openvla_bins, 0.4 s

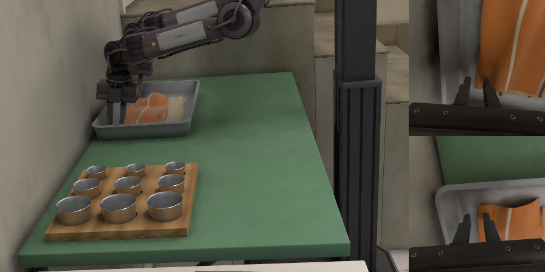R -237 -144 1885, -10 93 37, 99 11 -2, 22. L -255 -38 1610, -10 92 37, 99 12 -2, 22. Base. Camera 556, -8 -93 -36

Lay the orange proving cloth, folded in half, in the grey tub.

124 121 126 128 127 130 61 124 121 126 128 127 130 60 128 128 128
